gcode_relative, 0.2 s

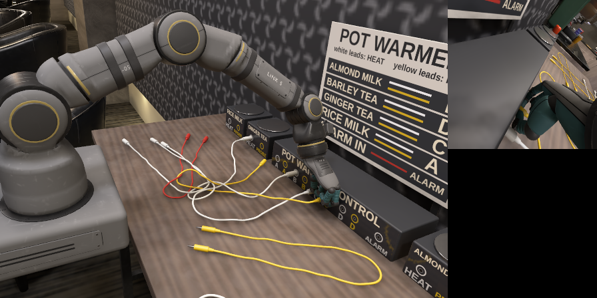R 605 -101 845, 10 17 -98, -1 -98 -17, 2, tips 14 28 90, 16 48 92, 6 37 53. Base. Camera 93 -596 1301, 41 80 -45, 90 -44 5

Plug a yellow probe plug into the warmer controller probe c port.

G91 G1 X0.0 Y0.0 Z0.0 A0.0 B0.0 C0.0 S3.7
M100 (thumb) -0.1 -2.0 -0.6
M100 (index) -0.4 2.0 -0.3
M100 (base) 0.3 0.0 0.0
